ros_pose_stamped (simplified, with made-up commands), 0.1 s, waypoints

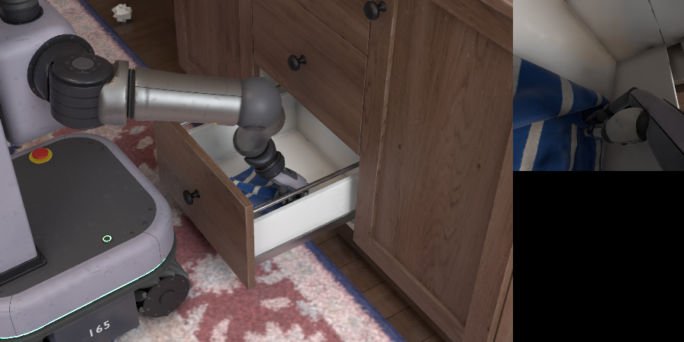R 470 -181 126, -18 -12 -98, 86 -49 -10, 0, tips 13 34 106, 15 45 106, 6 37 59, -9 33 52. Camera -325 -1224 1402, 42 62 -66, 82 -58 -2
pose: {position: {x: 0.4699, y: -0.1809, z: 0.1257}, orientation: {x: 0.857, y: 0.504, z: -0.106, w: 0.006}}
gripper: {position: 0.0000}
thumb: {thumb_x: 0.0131, thumb_y: 0.0339, thumb_z: 0.1058}
index: {index_x: 0.0148, index_y: 0.0448, index_z: 0.1060}
middle: {middle_x: 0.0055, middle_y: 0.0367, middle_z: 0.0587}
ring: {ring_x: -0.0087, ring_y: 0.0335, ring_z: 0.0523}

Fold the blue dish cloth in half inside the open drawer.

pose: {position: {x: 0.4661, y: -0.1821, z: 0.1302}, orientation: {x: 0.848, y: 0.517, z: -0.116, w: -0.002}}
thumb: {thumb_x: 0.0137, thumb_y: 0.0540, thumb_z: 0.0982}
index: {index_x: 0.0170, index_y: 0.0250, index_z: 0.0970}
middle: {middle_x: 0.0055, middle_y: 0.0367, middle_z: 0.0556}
ring: {ring_x: -0.0087, ring_y: 0.0335, ring_z: 0.0503}
